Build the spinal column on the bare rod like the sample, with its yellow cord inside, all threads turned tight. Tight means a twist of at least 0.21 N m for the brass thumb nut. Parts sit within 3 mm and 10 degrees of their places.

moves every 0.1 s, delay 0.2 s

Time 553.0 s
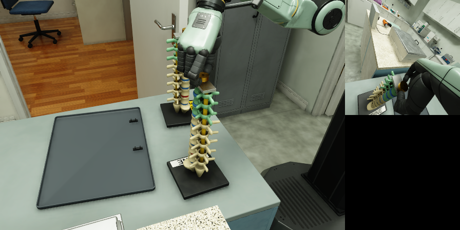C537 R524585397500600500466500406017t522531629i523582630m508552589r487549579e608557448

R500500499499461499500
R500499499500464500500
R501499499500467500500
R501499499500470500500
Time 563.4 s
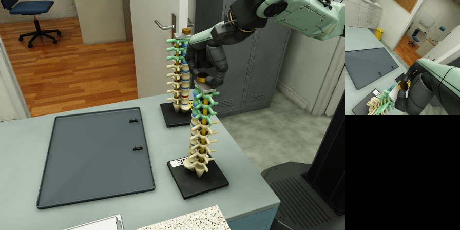C537 R525586398499600499444501583011t522535628i524577630m508554576r487552568e613553424

Rt500503499i500496499
R499500500500499499500t500499500i500499500
Ri500501500
R499499500501497499500t500499499
R499499500501483499500t500499499i500501499
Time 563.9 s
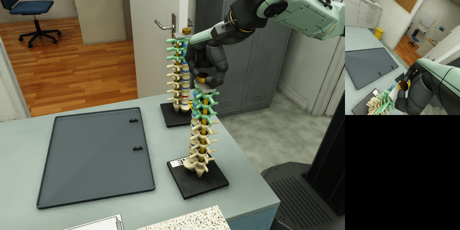C537 R525586398499600499444501583012t522535628i523578630m508554576r487552568e613552424

R499500501500467500500t500497500i499502499
R500499502499460500500t500497500i499503499
R500499502499459500500
R499500501500460501500i500501500m500499505r500498505
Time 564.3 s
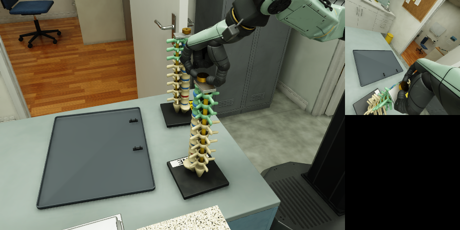C537 R525586398501600500419501559016t522532628i523580630m508554576r487552568e619559431

R498501500500462501500t500500501i500501501m500500507r500497508
R498500499499463500500m500500507r500497508
R499500499499463500500m500500507r500499506
R499500500499463500500m500499506r500500504
